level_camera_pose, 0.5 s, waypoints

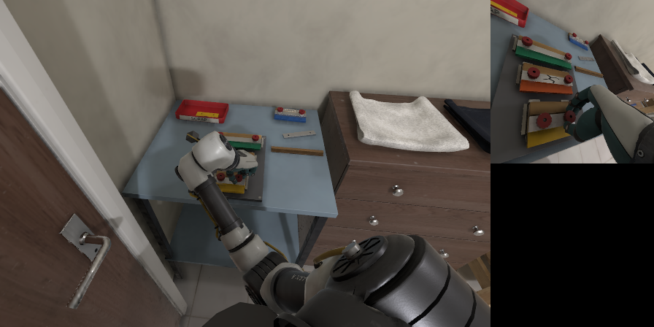R -12 553 481, -1 100 1, 64 0 77, 18, tips 15 30 124, 24 63 125, 6 63 124, -10 43 56, -22 41 51. Base. Head -39 44. Camera 611, 1 71 70, 100 -2 0
R497638370499600501564500577018t500500500i500500500m500500500r500500500l500500500 B500500500 E500500

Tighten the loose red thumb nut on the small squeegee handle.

R497638370500600500535500594032t500492500i500508500m500509500r500498502l500499502 E501500
